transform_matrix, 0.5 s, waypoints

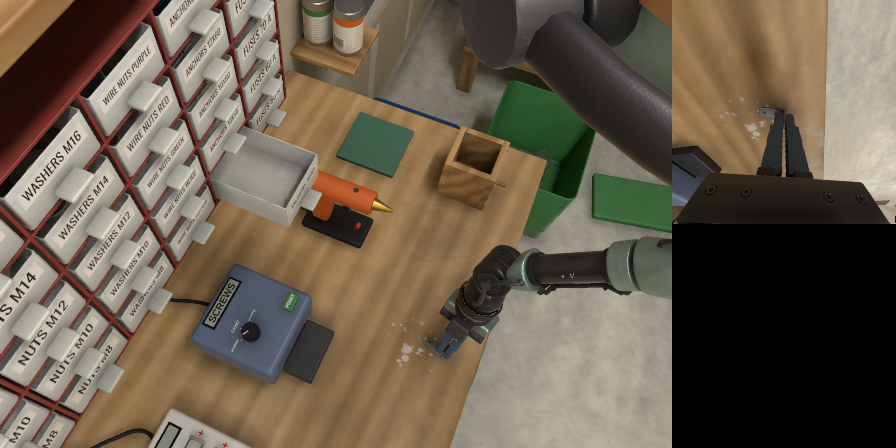R 87 -327 22, 23 12 -97, -48 88 0, 4. Camera 374 -124 1025, -17 -44 -88, -94 35 0
matrix: -0.847 -0.480 0.229 0.087 -0.464 0.877 0.122 -0.327 -0.260 -0.003 -0.966 0.022; gripper: 0.004

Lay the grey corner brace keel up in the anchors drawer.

matrix: -0.861 -0.453 0.233 0.087 -0.438 0.892 0.115 -0.328 -0.260 -0.003 -0.966 0.039; gripper: 0.000
